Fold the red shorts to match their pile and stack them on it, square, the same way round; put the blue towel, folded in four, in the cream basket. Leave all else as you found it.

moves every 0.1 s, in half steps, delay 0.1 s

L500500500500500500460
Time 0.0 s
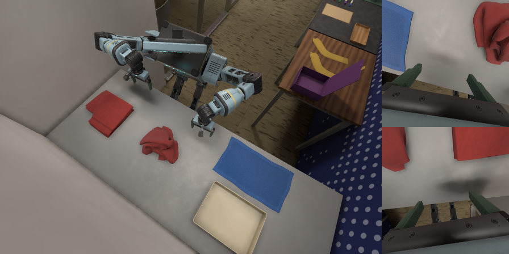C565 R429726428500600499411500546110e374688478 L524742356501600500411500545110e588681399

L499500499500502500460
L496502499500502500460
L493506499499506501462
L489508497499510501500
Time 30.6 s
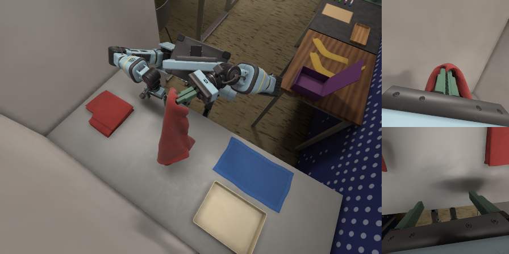C565 R455726398500600499411500546110e399688449 L489622329416501446446500584003e598662380

hold
hold
hold
hold
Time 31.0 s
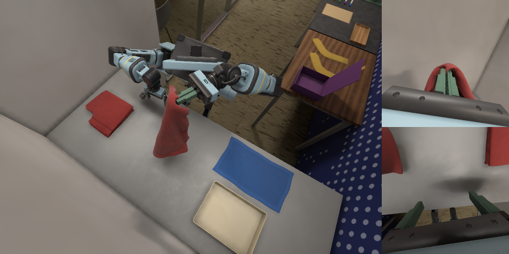C565 R455726398500600499411500546110e399688449 L489622328416501446446500584003e598662380

hold
hold
hold
hold
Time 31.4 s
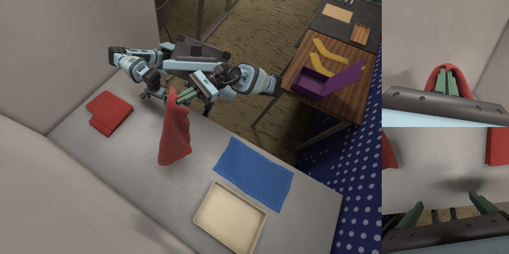C565 R455726398500600499411500546110e399688449 L489622328416501446446500584003e598662380

hold
hold
hold
hold
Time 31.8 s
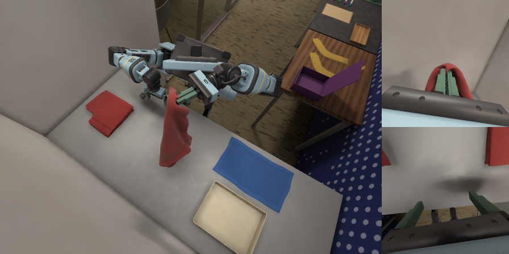C565 R455726398500600499411500546110e399688449 L489622328416501446446500584003e598662380

hold
hold
hold
hold
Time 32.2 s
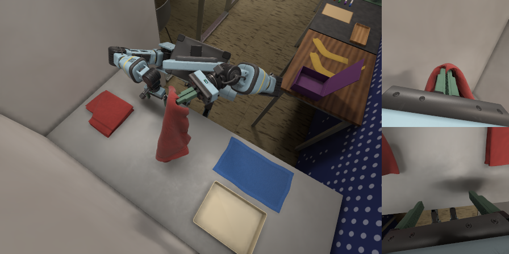C565 R455726398500600499411500546110e399688449 L489622328416501446446500584003e598662380

hold
hold
hold
R500500500501502499484
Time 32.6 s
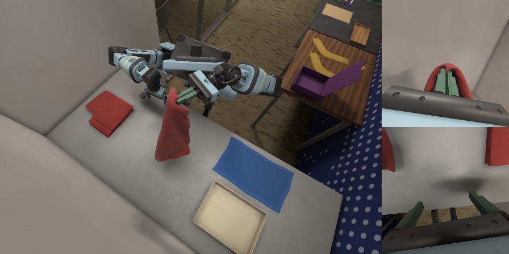C565 R455726398500600499411500546110e399688449 L489622328416501446446500584003e598662380

R500502497500502497500
R500502497500504497500 L500498503
R500502497501504496500 L500498503500502500500
R501504496501506493500 L500498503499504501500
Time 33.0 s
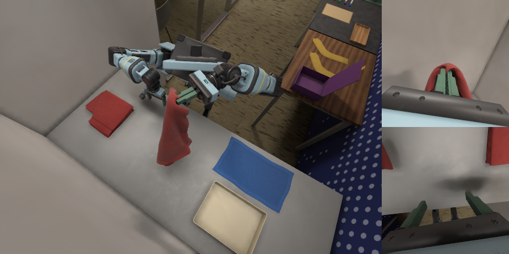C565 R455726398502600499412502547094e399689449 L489622329416501446446500584003e598662380

R500506494501508493500 L499498501
R500506492501510493500 L499498501501504501500
R500506492501510490500 L499498504500504500500
R500506489501512487500 L500498503499504501500
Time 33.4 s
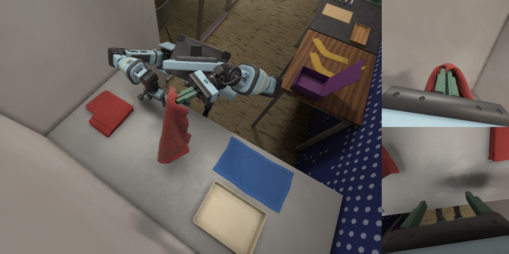C565 R455727397507600500415505552094e398690448 L489622329415501448448500585003e598663379

R500508489503514486500 L500496506499504501500
R501510487503516486500 L500496506501506501500
R500510486503518483500 L499498504500506500500
R501510484504518482500 L499498504499506501500
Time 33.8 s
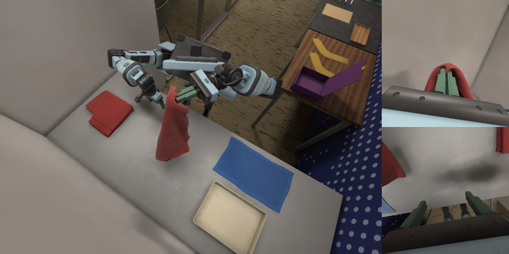C565 R455729394517599501422513561094e397694449 L489621330413501451451500587003e598664378

R501510482504520482500 L499496507499508501500
R501510482503520480500 L499496507501508501500
R500510483503520480500 L499498507501508501500
R500510483503522480500e489514511 L497498509499508501500
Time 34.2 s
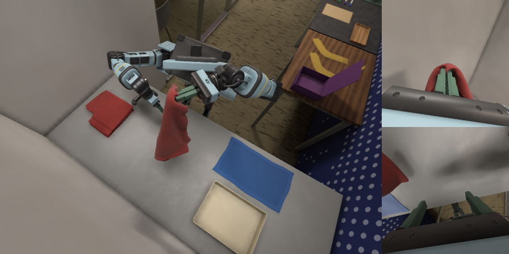C565 R455731390530595500434521572094e394698450 L489621331410501456456500590003e598665376

R500510480503522480500 L499498507499508501500
R500510480504520479500 L499496507500508500500
R500512480505520480500 L499496504500508500500
R500510480504520482500 L497496506499508501500
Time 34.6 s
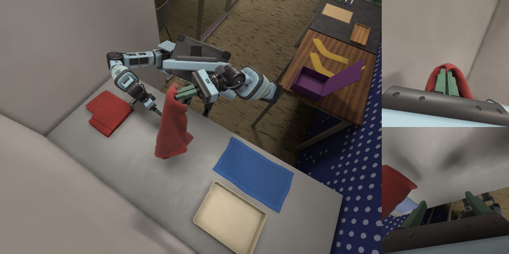C565 R455734386544590497449528581094e392702451 L488621333408501461461500592003e598667374

R500508480503520480500 L499498507500508503500
R500510480503522480500 L500496508500508503500
R500510480503522480500 L499498507500508500500
R500510480503520480500 L499498507500508500500
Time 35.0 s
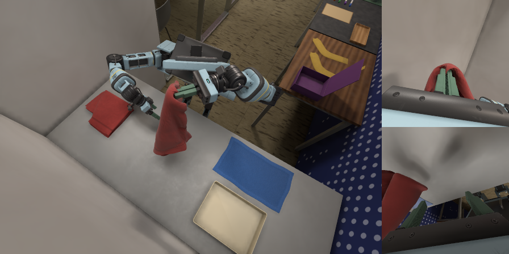C565 R455736382556582491467532589094e390707453 L488620334406500466466500594003e597668372

R500508480503520480500 L499498507500508500500
R500508480504520482500 L500496506500508503500
R497510480505522480500 L500498506500508503500
R498510479504522479500 L499498507500508500500
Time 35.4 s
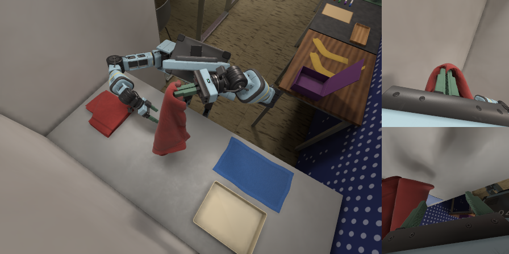C565 R455738378565574484485533593094e388712455 L487620335404500472472500596003e596670371

R498510479503520480500 L499496507500508500500
R497508480503520480500e493514513 L497496509500508500500
R497508480503522480500 L499498507500508503500
R498508479503522480500 L499498507500508503500
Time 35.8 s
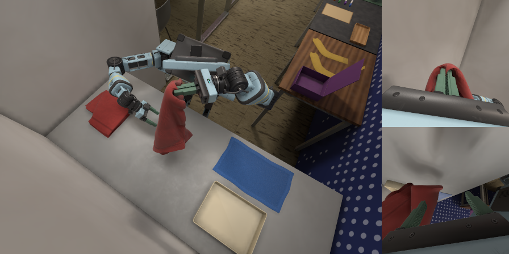C565 R454740373573564476505531595094e386716457 L487620337403501477477500597003e595671369

R498508479503520480500 L499496507499508501500
R495508479505520480500 L499498507500508500500
R495508479505520480500 L499498507500508500500
R495508479503520480500 L499496507500508500500
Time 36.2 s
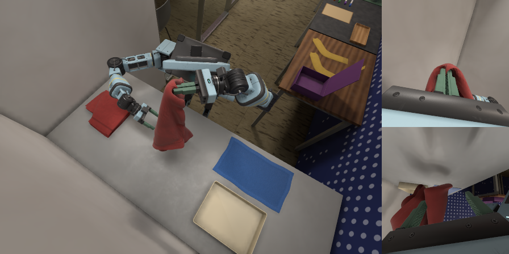C565 R454742368577554466524526594094e385720459 L487619338402500483483500598003e594672368

R497510480503520480500 L499496507500508500500
R495510479503522480500 L499498507500508503500
R494510477503522480500 L500498506500508503500
R494508480504520482500 L500496506500508500500
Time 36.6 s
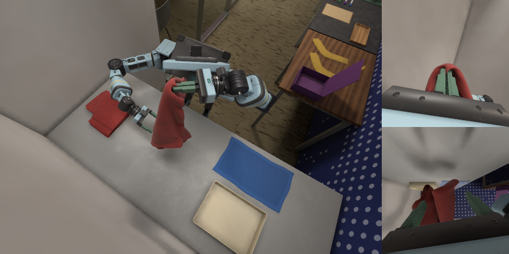C565 R453744364578543455541519589094e385725461 L487619340401500488488500599003e593673367

R497506483504518482500 L499496507500506500500
R497506483503516486500 L499498507501506501500
R496508484503514486500 L500498506500506503500
R497506486501512487500 L500498503499506501500
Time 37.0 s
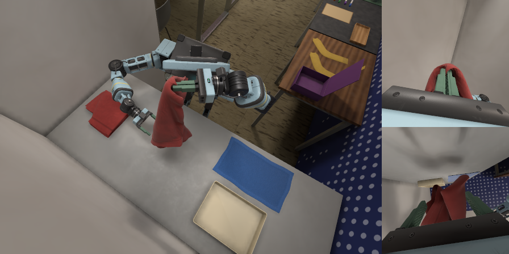C565 R452745360576534445555510583094e384728462 L486619341400500493493500600003e591674366

R497506489503512489500 L500498503500504500500
R496502490503510491500 L499498504500504500500
R497504492501508493500 L500498506
R498504493500508494500 L500498503501502501500
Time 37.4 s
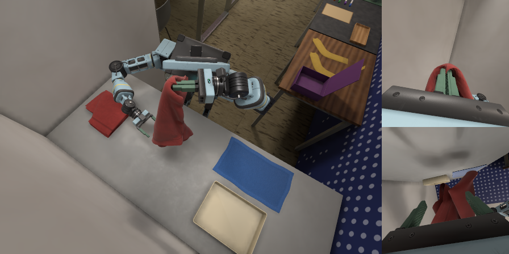C565 R451747357574529439562504578094e384731462 L486618342400500496496500600003e590675365

R499502496500506494500 L500498503501502501500
R499500496501504496500
R500502497500502497500 L499500501500502500500
L500500500
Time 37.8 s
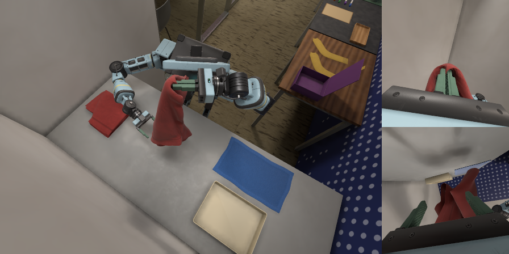C565 R451747356572526436566500575094e384732463 L486618342400500497497500600003e590675365

R500500500
hold
hold
hold
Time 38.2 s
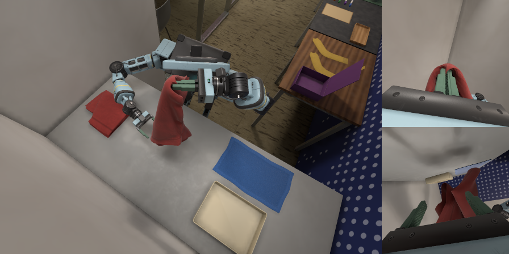C565 R451747355572526436566500575094e384732463 L486618342400500498498500600003e590675365

hold
hold
hold
hold
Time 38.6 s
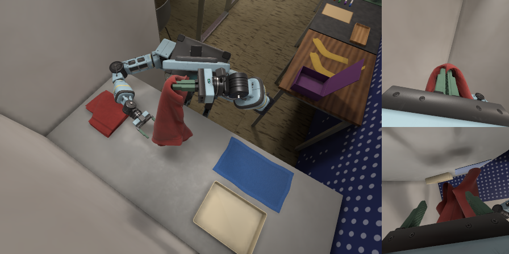C565 R451747355572526436566501575094e384732463 L486618342400500498498500600003e590675365

hold
hold
hold
hold
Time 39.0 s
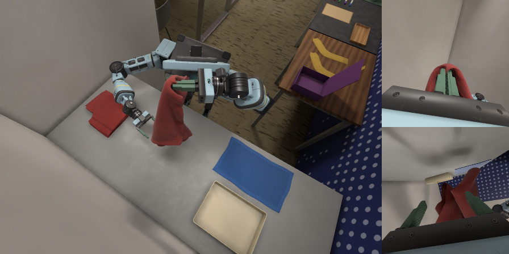C565 R451747355572526436566501575094e384732463 L486618342400500498498500600003e590675365

hold
hold
hold
hold
hold
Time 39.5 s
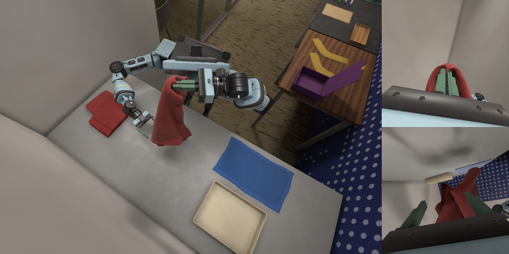C565 R451747355572526436566501575094e384732463 L486618342400500498498500600003e590675365

hold
hold
hold
hold
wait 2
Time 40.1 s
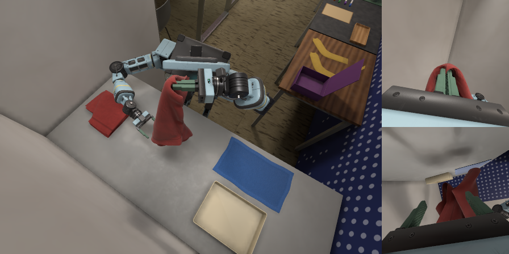C565 R451747355572526436566501575094e384732463 L486618342400500498498500600003e590675365

hold
hold
hold
hold
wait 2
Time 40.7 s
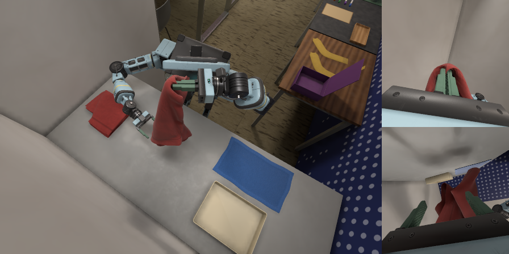C565 R451747355572526436566501575094e384732463 L486618342400500498498500600003e590675365

hold
hold
hold
hold
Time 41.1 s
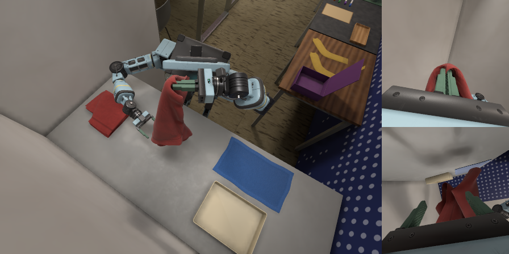C565 R451747355572526436566501575094e384732463 L486618342400500498498500600003e590675365

hold
hold
hold
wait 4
R501502496501500499474
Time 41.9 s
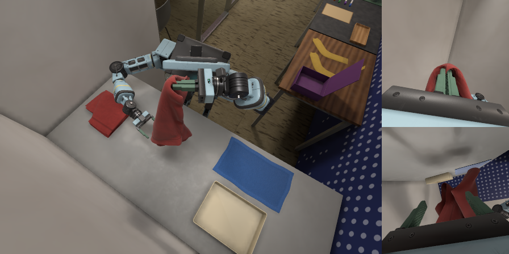C565 R451747355572526436566501575094e384732463 L486618342400500498498500600003e590675365

R507502490500498497500
R514504480497494497500
R521506473497490497500
R528508466497488494500
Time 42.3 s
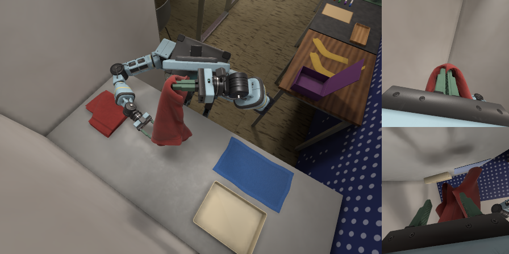C565 R453748352575524438564500577068e385734460 L486618342400500498498500600003e590675365

R532508464496488493500e525526452
R535508464496488493500
R538506467496488496500
R539510468497490497500
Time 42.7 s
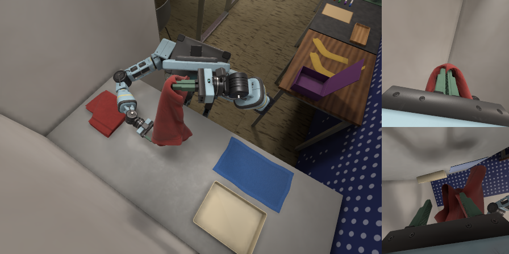C565 R460750345581519445556499583068e391740450 L486618342400500498498500600003e590675365

R539508471497494497500
R542510474
R542508474
R538508475
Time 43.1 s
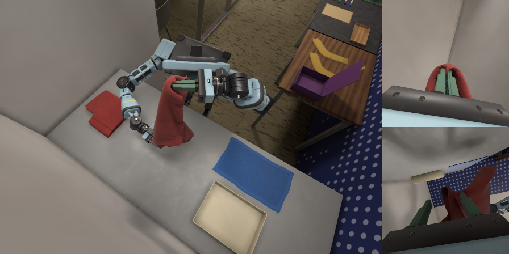C565 R469752339584517448553500585068e397743441 L486618342400500498498500600003e590675365

R532506478
R524504487
R515502493
hold
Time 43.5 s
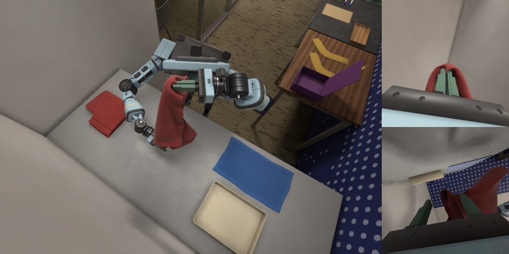C565 R475753335584517448553500585068e401744435 L486618342400500498498500600003e590675365

hold
hold
hold
hold
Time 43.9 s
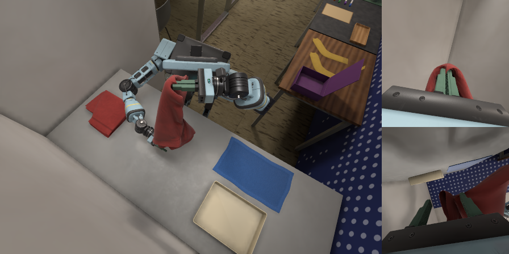C565 R475753335584517448553500585068e402744435 L486618342400500498498500600003e590675365

hold
hold
hold
hold
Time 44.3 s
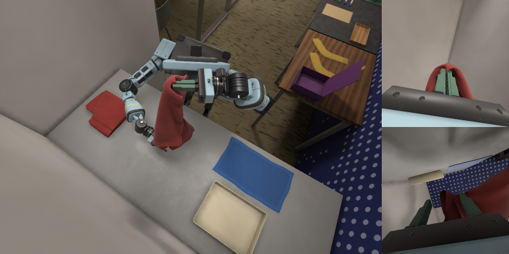C565 R475753335584517448553500585068e402744435 L486618342400500498498500600003e590675365

hold
hold
hold
hold
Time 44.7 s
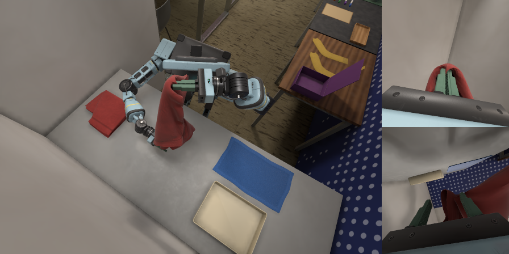C565 R475753335584517448553500585068e402744435 L486618342400500498498500600003e590675365

hold
hold
hold
hold
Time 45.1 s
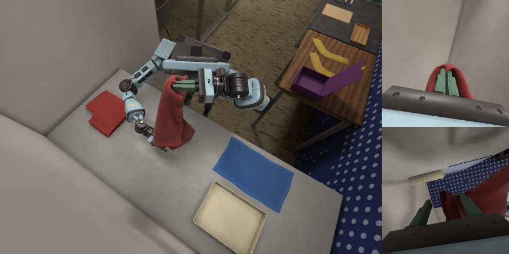C565 R475753335584517448553500585068e402744435 L486618342400500498498500600003e590675365

hold
hold
hold
hold
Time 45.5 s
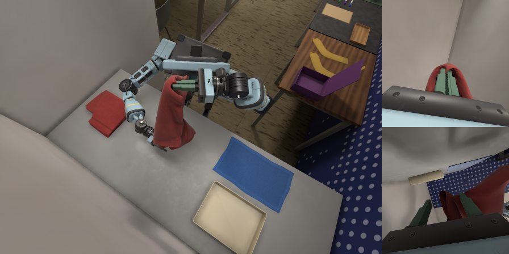C565 R475753335584517448553500585068e402744435 L486618342400500498498500600003e590675365

hold
hold
hold
hold
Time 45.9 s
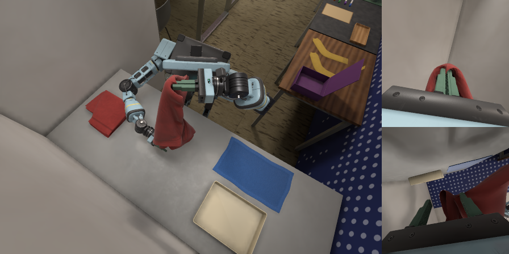C565 R475753335584517448553500585068e402744435 L486618342400500498498500600003e590675365

hold
hold
hold
hold
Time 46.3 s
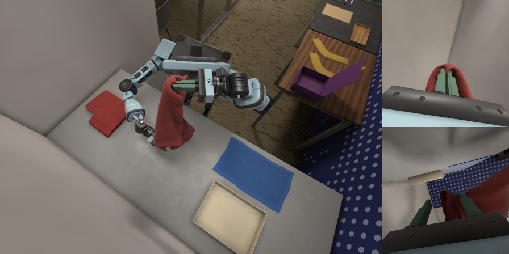C565 R475753335584517448553500585068e402744435 L486618342400500498498500600003e590675365

hold
hold
hold
hold
hold
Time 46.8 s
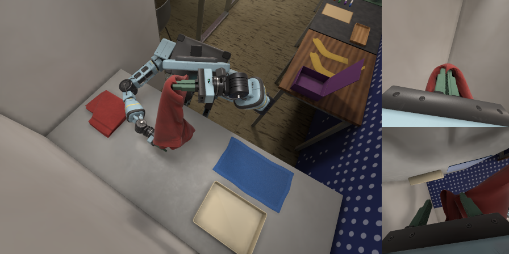C565 R475753335584517448553500585068e402744435 L486618342400500498498500600003e590675365

hold
hold
hold
hold
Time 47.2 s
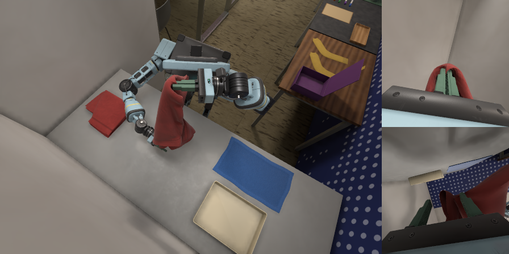C565 R475753335584517448553500585068e402744435 L486618342400500498498500600003e590675365

hold
hold
R500500500500498500483
R501500499500496500500
R500500497500492500500
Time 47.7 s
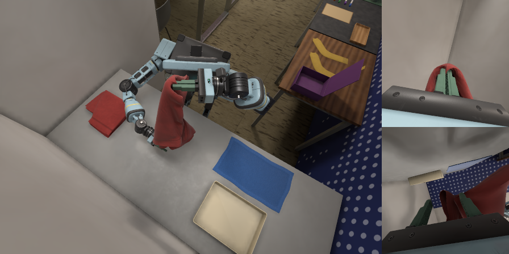C565 R475753335584517449552500585059e402744435 L486618342400500498498500600003e590675365

R500500494500490500500
R500500494500488500500
R499500496500488500500
R499500496500488500500
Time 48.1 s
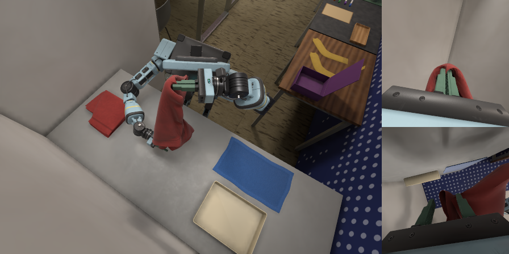C565 R475753334588517455545500589051e404745432 L486618342400500498498500600003e590675365

R499500496500488500500
R500500494500488500500
R499500496500488500500
R500500497500492500500
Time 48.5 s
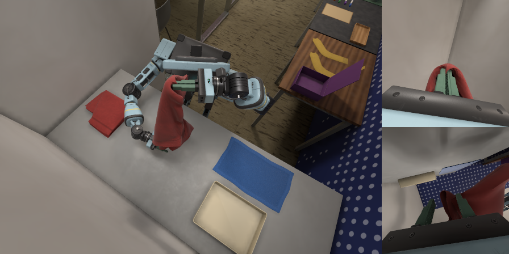C565 R475753333591517463537500593051e408745429 L486618342400500498498500600003e590675365

R499500499500494500500
hold
hold
hold
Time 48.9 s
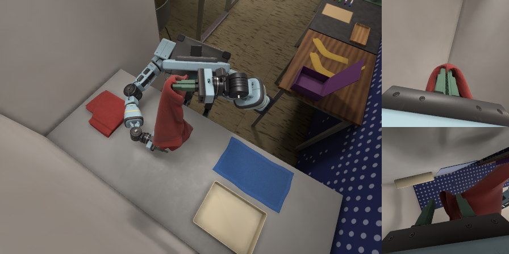C565 R475753332593517467534500594051e410745426 L486618342400500498498500600003e590675365

hold
hold
hold
hold
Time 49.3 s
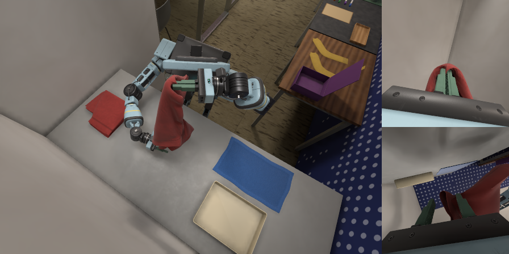C565 R475753333593517467534500594051e410745426 L486618342400500498498500600003e590675365

hold
hold
hold
hold
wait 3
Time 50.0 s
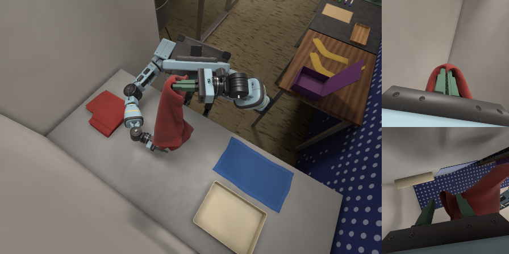C565 R475753333593517467534500594051e410745426 L486618342400500498498500600003e590675365

hold
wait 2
R500500500499500499500
R501498499499502496500
R503498500496502490500
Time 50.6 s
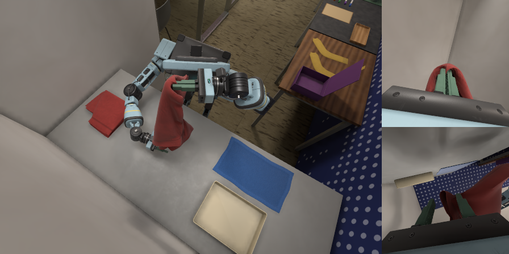C565 R475753332593517467534500594051e410745426 L486618342400500498498500600003e590675365

R501498501494502486500
R500500500494502483500
R500498500493502482500e507526504
R500500500493502482500
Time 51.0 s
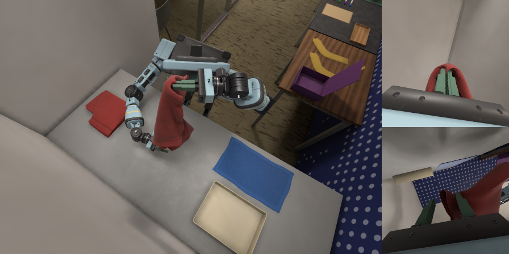C565 R475753332593507465535500594051e411750428 L486618342400500498498500600003e590675365

R500498500493502482500
R500498500491502480500
R500498500491502480500
R501498501493502482500
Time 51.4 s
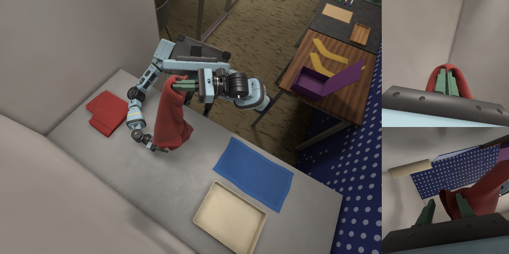C565 R475753332593492464536500593051e413756429 L486618342400500498498500600003e590675365

R500498500494502483500
R500498500496500487500
R500498500497500492500
hold
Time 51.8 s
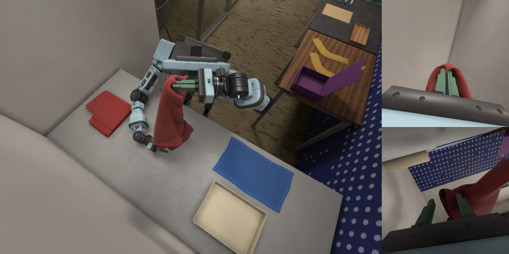C565 R475752332591479464537500593051e417762429 L486618342400500498498500600003e590675365

hold
hold
hold
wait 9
R499500501501500501495
